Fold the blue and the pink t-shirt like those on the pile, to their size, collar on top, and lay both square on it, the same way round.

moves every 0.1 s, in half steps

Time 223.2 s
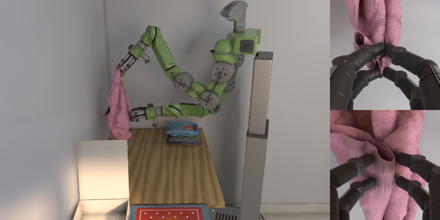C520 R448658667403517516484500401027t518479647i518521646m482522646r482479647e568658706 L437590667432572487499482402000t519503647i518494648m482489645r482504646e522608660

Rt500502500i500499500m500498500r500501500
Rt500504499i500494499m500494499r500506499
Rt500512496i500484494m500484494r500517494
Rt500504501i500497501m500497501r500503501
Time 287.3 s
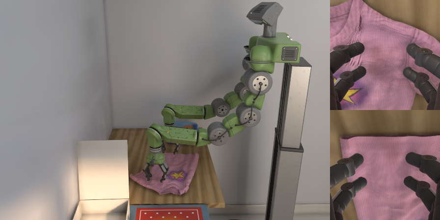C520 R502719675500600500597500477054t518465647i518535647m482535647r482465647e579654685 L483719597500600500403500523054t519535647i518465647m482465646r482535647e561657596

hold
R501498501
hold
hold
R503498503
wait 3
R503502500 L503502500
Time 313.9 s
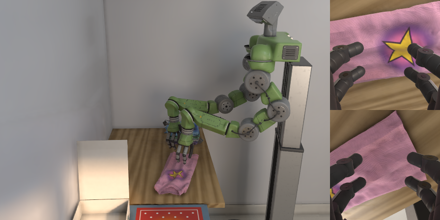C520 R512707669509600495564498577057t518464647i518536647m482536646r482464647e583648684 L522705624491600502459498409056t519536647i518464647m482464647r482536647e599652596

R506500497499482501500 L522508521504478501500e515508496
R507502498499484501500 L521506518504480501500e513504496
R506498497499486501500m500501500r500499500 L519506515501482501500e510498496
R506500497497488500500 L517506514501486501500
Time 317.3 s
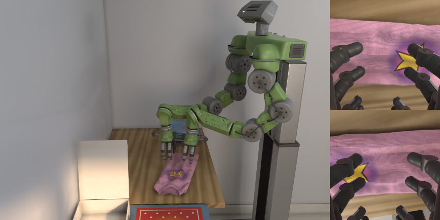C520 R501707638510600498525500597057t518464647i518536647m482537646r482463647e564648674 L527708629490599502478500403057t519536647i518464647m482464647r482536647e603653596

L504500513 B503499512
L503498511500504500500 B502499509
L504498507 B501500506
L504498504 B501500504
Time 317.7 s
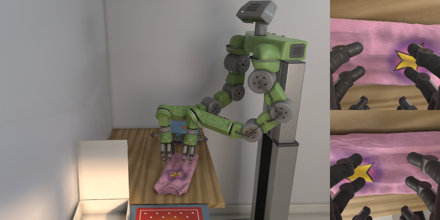C520 R500707635510599498522500597057t518464647i518536647m482537646r482463647e563648672 L527707629490599502477500403057t519536647i518464647m482464647r482536647e603653596

hold
hold
hold
R501506501 L501506501
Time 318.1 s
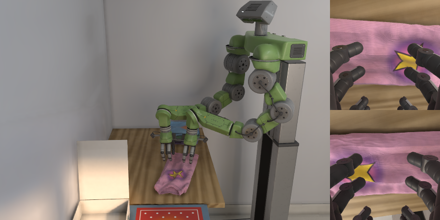C520 R500707635510600498522500598057t518464647i518536647m482537646r482463647e562648672 L527708629490599502478500403057t519536647i518464647m482464647r482536647e603653595

R501512501 L503512500
R503518500 L503518500
R503522500 L501520499
R501524499 L503526500
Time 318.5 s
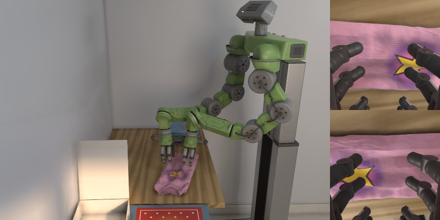C520 R500712635510599498522500598057t518464647i518536647m482537646r482463647e562649672 L527712628490600502478500403057t519536647i518464647m482464647r482536647e603654595

R500528500 L503528500
R501530501 L503532500
R501532501 L501532501
R500532500 L501530501
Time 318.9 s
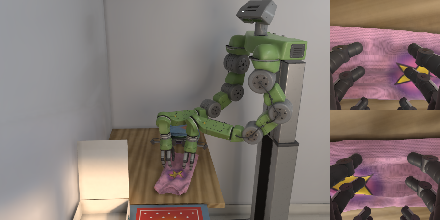C520 R500718635510599498522500598057t518464647i518536647m482537646r482463647e562651672 L527718629490600502478500403057t519536647i518464647m482464647r482536647e604656595

R500530500500502500500 L501528499501502501500
R503528500 L504528499
R503522500 L503524500
R501520501 L503520500
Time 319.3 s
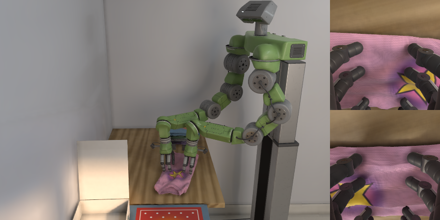C520 R500724635510599498523500597057t518464647i518536647m482537646r482463647e561652672 L528724628490599503477500403057t519536647i518464647m482464647r482536647e604657595

R501516501 L500514500
R501508501 L501508501
hold
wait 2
Ri500501500
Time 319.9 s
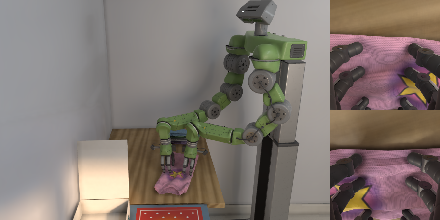C520 R500726635510599498523500597057t518464647i518537647m482537646r482463647e561653672 L528726628490599503477500403057t519536647i518464647m482464647r482536647e604658595

hold
R501500499 L501500499
hold
L501500499
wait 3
R503502500 L501502501
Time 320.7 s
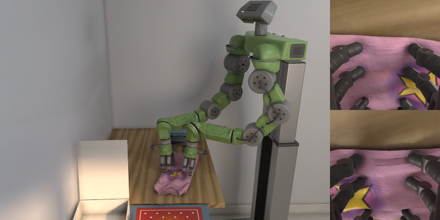C520 R500726635510599498523500597058t518464647i518537647m482537646r482463647e561652671 L527726628490599503477500403057t519536647i518464647m482464647r482536647e604658595

R503504500 L500506500
R503506500 L500508500
R501506501t500499500 L500508500
R501506501 L501510501t500501500
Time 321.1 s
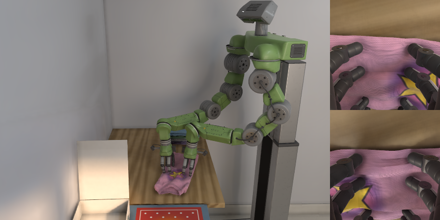C520 R500727635510600498523500597057t518464647i518537646m482537646r482463647e561653671 L527727628490599503477500403057t519536647i518464647m482464647r482536647e604658595

hold
R503506500 L501508499
R503508500 Li500499500m500499500
Rt500498500 Lr500501500
Lt499501500
hold
Lt499501501i500499501
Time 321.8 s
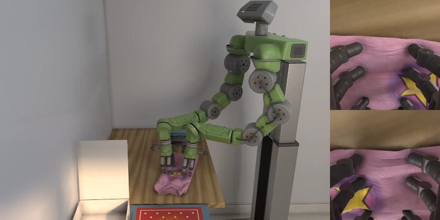C520 R500727634509600498523500597057t518464646i518537646m482537646r482463647e561653671 L527727628490599503477500403057t518536646i518463646m482463647r482537647e603658595

R504508501t500497500i500501501r500499500 Lt500501501m500499500
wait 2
Rt500498501
Rt500501500i500497500m500497500r500503500 Lt500498500i500503500m500503500r500497500
Rt500508499i500488498m500488498r500512498 Lt500493499i500510499m500510499r500490499
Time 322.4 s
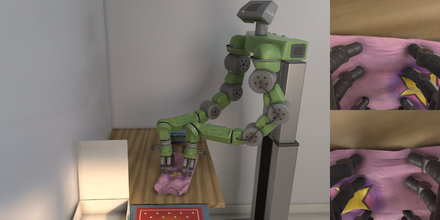C520 R500727634509600498523500597057t518464646i518537646m482536646r482463646e561653671 L527727628490599503477500403057t518536647i518463646m482463647r482536647e603658595

Rt500514498i500480496m500480496r500520496 Lt500488498i500516497m500516497r500484497
R503508503t500514498i500480496m500480496r500520496 Lt500488498i500517497m500516497r500484497
Rt500513498i500484497m500485497r500516497 Lt500488498i500515497m500514497r500485497
R504506504i500493500m500494500r500507500 L503506503i500507499m500507499r500493499
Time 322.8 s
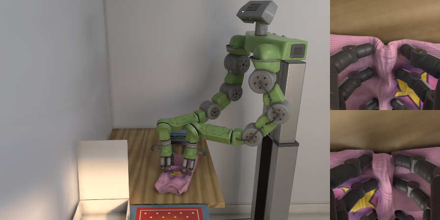C520 R499727634510600498523500597024t518477644i518517642m482516643r482484643e561653671 L527727628490599502477500403029t518524644i518480643m482480644r482520644e603658595

R504506504t500504500i500499501m500499501r500501501 L503506503t500496501i500502501m500502501r500498501
R504508504t500501501i500502502m500502502r500498502 L503506503i500499502m500499502
Rt500499502i500503502m500503502r500497502 L504508501t500500502i500498502m500498502r500502502
Ri500504502m500503502r500496502 Lm500498501r500502501
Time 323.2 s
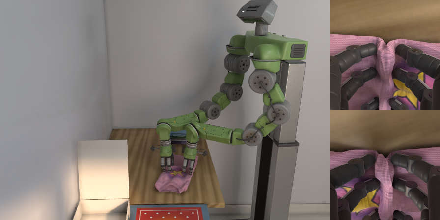C520 R499727634509600497523500597019t518481644i518516644m482516644r482485644e561653671 L527727628490599502477500403023t518521645i518482644m482482645r482518645e603658595

Li500497501m500498501
Rt500498502i500503502m500502501r500497501 Li500497502r500502501
R506510503i500504502m500503501r500497501 Lt500501501m500497501r500502501
Rt500494502i500507502m500506501r500493501 Lt500505502i500494502m500495501r500505501
Rt500490501i500511501m500510501r500489501 Lt500508502i500490502m500491501r500508501
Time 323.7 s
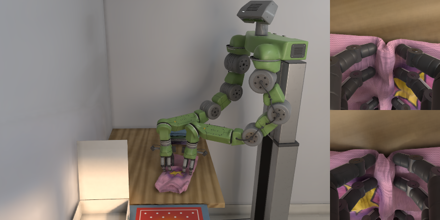C520 R499727634509600497523501597022t518481645i518519645m482520646r482480646e561653671 L527727628490599502477500403024t518521645i518481645m482478646r482522646e603658595

R504510504t500489502i500512502m500511501r500489501 Lt500509502i500489502m500491501r500509501
Rt500489502i500512502m500510501r500490501 Lt501510501i500488501m500492500r500507500
Rt500491502i500511502m500508501r500493501 Lt501510501i500489501m500493500
Rt501491501i500510501r500494500 Lt501509501i500490501r500503500
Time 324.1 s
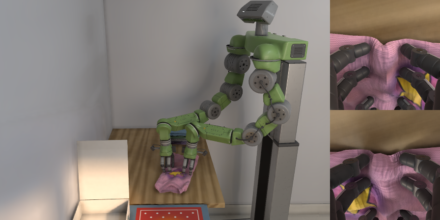C520 R499727634509600497523500597039t518472646i518527646m482530647r482470647e561653671 L527727628490599502477500403039t519527645i518472645m482470646r482529646e603658595

R506510503t501492501i500509501m500504500r500495500 Lt500508501i500491501r500501500
R506508503t500500501i500499500m500497499r500502499 Lt500501501i500500501m500502500r500497500
Rt500509499i500488498m500487497r500513498 Lt500493499i500512498m500513497r500487497
Rt500518496i500476494m500475493r500525493 Lt500484496i500524494m500524493r500476493
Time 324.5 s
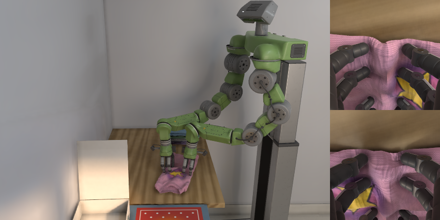C520 R500727634509600497523500597035t518473646i518525645m482525645r482475645e561653671 L527727628490599502477500403036t519527645i518475645m482475645r482523645e603658595

Rt500524492i500468488m500468488r500532488 Lt500479494i500530490m500529490r500471489
R503508503t500519493i500474490m500475490r500525490 L503508500t500481494i500525490m500525491r500476490
R503506503t500508499i500490498m500490498r500510498 L501506501t500491499i500511497m500512497r500489497
Rt500502501i500498502m500496501r500504501 Lt500497501i500502501m500506500r500494500
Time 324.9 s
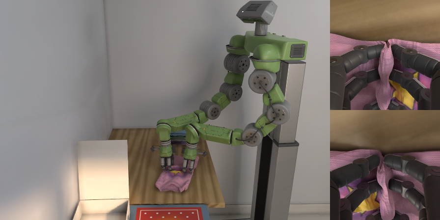C520 R500728634510600498523500597003t518488642i518507641m482510642r482491641e561653671 L527728628490599502477500403004t519512642i518492641m482489642r482510642e603658595

R503506503t500500502i500502503m500500502r500500502 L503508503t500500502i500499503m500502501r500498501
R503508503t500499502i500503503m500501502r500499502 Lt500501502i500498502m500500501r500499501
Rt500498502i500504502m500502501r500498502 Lt500502502i500497502m500499501r500501501
Rt500497502i500504502m500502501r500497502 L503510500t500502502i500496502m500498501r500501501
Rt500494502i500507502m500505501r500494502 Lt500506503i500493503m500495502r500505502
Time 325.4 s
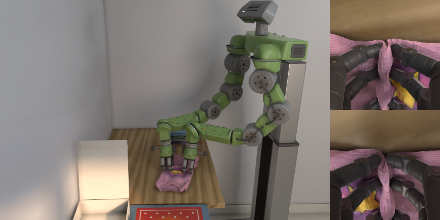C520 R500727634509600498523500597006t518488643i518510644m482512644r482489644e561653671 L527727628490599502477500403007t519512643i518490643m482487644r482512644e603658595

Rt500490503i500510502m500509502r500490502 Lt500509503i500489503m500492502r500509502
Rt500489503i500511502m500509502r500489502 L503508500t500510503i500489503m500491502r500510502
Rt500489503i500511502m500509502r500490502 Lt500511504i500488503m500492502r500509502
Rt500489503i500509502m500507502r500491502 Lt500511504i500489503m500493502r500507501
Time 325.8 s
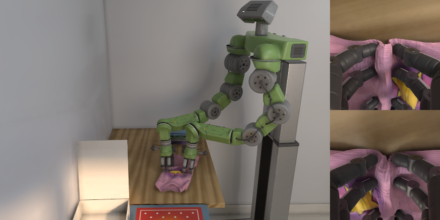C520 R500727634509600497523500597020t518483644i518519645m482520646r482481646e561653671 L527727628490599503477500403018t519516644i518483645m482479646r482520646e603658595

R504510501t500497502i500499501m500498500r500501500 Lt500503502i500499501m500502500r500497500
R504508501t500503500i500491499m500490498r500509498 Lt500498500i500507499m500509498r500490498
Rt500510498i500483495m500482494r500518495 Lt500494498i500513496m500515495r500484495
Rt500512496i500481493m500481493r500519493 L504510499i500512497m500513496
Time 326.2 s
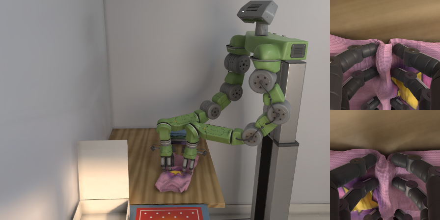C520 R500727634509600497523500597013t518484644i518513645m482514645r482486644e561653671 L527727628490599502477500403014t518516644i518486644m482485645r482514645e603658595

Rt500513495i500482492m500482492r500518492 Lt500491497i500514495m500515494r500486494
Rt500507498i500491497m500489496r500511496 Lt500494499i500509497m500510496r500490496
R504506504i500491497m500488496r500511496 Lt500489496i500516493m500517492r500482492
Rt500507498 Lm500518492r500482492
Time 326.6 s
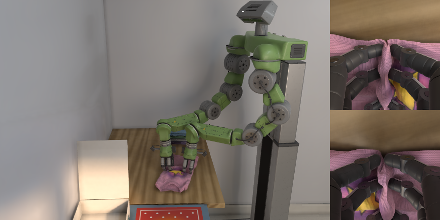C520 R499727634509600498523500597002t518489643i518507643m482510643r482491643e561653671 L527727628490599502477500403004t518511643i518492643m482489643r482510643e603658595

R504508504t500514494i500481490m500479489r500521489 Lt500483492i500525486m500527485r500473485
Rt500515493i500480489m500478488r500522488 L503508500t500482491i500526484m500528484r500472484
Rt500519491i500475485m500473484r500528484 Lt500481491i500527484m500529483r500471483
Rt500520490i500474484m500471483r500529483 Lt500481491
L503508503
Rt500520489i500473483 Li500528483r500471483
Rr500529482 Lm500529483
Rm500470482
hold
hold
L504508501
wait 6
R504502504 L504502501
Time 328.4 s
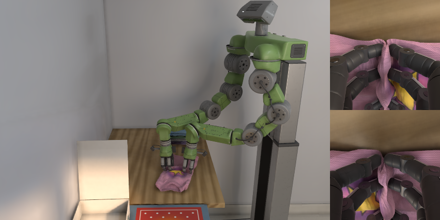C520 R499727634509600498523500597001t518490643i518507643m482509643r482492643e561653671 L527727628490599502477500403002t519510643i518492643m482490643r482509643e603658595

R504496504 L504496501
R504488504 L504488501t500481490
R504480504 L504480501i500529483m500530483r500470483
R504474501 L504474501500500503500t500481490
